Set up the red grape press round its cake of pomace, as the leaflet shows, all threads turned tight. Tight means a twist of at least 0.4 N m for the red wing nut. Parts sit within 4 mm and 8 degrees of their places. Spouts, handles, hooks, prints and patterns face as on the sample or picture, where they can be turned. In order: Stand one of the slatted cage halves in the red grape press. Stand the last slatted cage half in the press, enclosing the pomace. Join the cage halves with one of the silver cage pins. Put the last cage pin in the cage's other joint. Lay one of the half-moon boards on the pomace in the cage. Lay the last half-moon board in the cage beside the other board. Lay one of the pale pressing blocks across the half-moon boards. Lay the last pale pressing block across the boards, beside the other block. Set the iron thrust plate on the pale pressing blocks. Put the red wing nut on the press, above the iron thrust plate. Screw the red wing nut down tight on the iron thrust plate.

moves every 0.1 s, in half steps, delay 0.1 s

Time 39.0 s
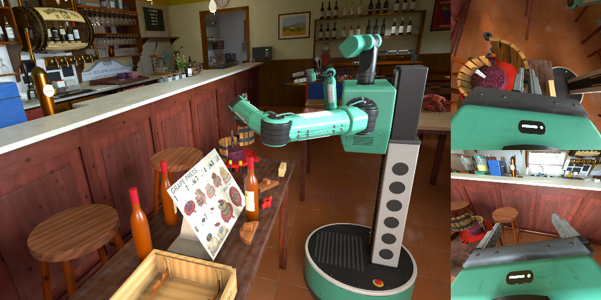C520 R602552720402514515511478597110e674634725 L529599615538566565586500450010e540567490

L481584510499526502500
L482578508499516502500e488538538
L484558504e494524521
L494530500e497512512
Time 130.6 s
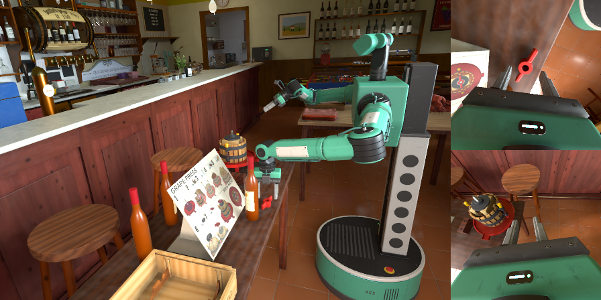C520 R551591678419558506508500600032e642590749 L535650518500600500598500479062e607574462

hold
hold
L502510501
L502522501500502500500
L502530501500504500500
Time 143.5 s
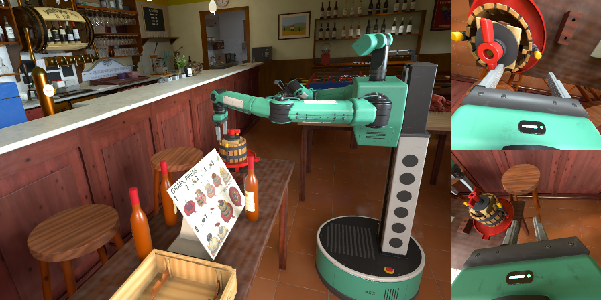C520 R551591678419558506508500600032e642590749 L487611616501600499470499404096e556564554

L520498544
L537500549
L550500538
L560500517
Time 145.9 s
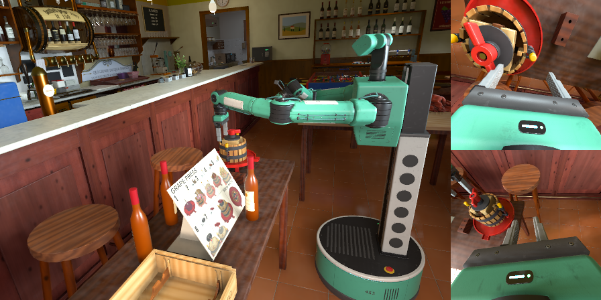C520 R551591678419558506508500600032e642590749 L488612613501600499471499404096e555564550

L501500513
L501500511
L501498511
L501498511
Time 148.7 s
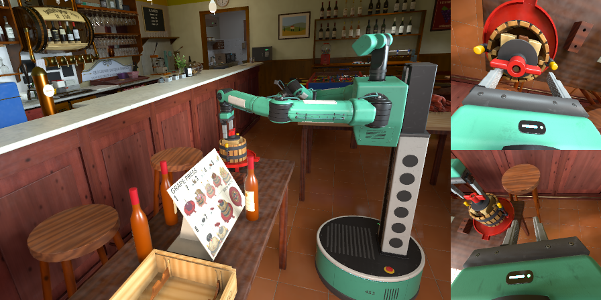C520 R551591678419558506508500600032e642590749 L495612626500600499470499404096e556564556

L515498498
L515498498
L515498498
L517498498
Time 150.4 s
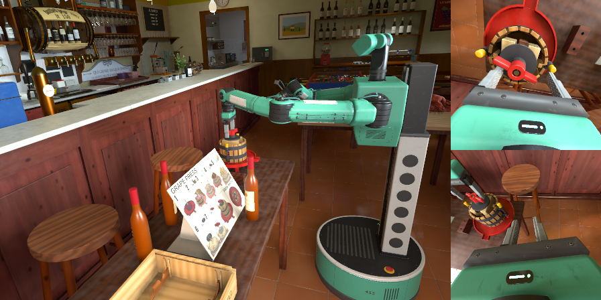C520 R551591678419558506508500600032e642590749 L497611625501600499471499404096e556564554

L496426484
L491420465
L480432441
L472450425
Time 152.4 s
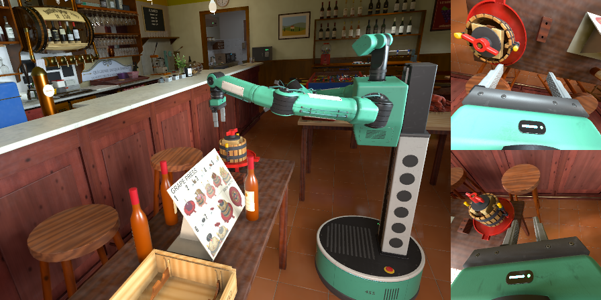C520 R551591678419558506508500600032e642590749 L486589600501600499470499405096e557553544

done
